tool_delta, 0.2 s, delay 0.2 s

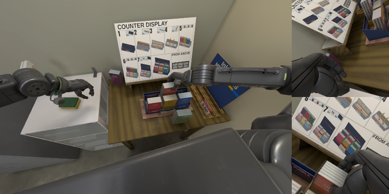R 135 433 354, -25 97 -2, -17 -2 99, 33, tips 12 16 104, 20 62 106, 5 62 105, -8 35 48, -18 34 43. L -280 413 278, 0 100 0, -58 0 -82, 13, tips 13 -27 105, 20 -52 106, 5 -52 105, -8 -34 55, -18 -32 50. Base. Head -15 57. Camera 592, 0 84 54, 100 0 0

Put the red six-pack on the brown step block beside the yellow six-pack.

R502500501500498500485t501514497i499492499m500494498r500500501l500500500 L500500500500500500501t500501500m499500500r500500500l500500499 B500500500 E501500
